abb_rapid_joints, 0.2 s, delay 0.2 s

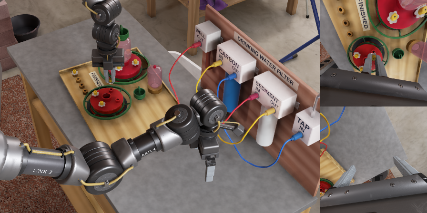R joints 46 -12 -11 61 -2 -108 18, 647 -89 239, 0 0 -100, 0 -100 0, 110. L joints 76 56 -117 93 -52 -10 27, 441 448 113, 0 0 -100, 99 -15 0, 11. Torso joints 900. Camera 354 -1004 1388, 13 70 -70, 98 -18 0
T_ROB_R: MoveAbsJ [45.7,-12.1,-10.6,61.4,-2.3,-108.4,18.2], vmax, fine, tool0;
T_ROB_R: g_MoveTo 110.0;
T_ROB_L: MoveAbsJ [76.4,55.7,-117.3,92.7,-51.8,-9.5,27.4], vmax, fine, tool0;
T_ROB_L: g_MoveTo 11.3;
Set_torso [900.4];

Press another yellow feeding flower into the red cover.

T_ROB_L: MoveAbsJ [75.8,55.5,-117.3,92.1,-51.2,-9.6,27.0], vmax, fine, tool0;
T_ROB_L: g_MoveTo 0.3;
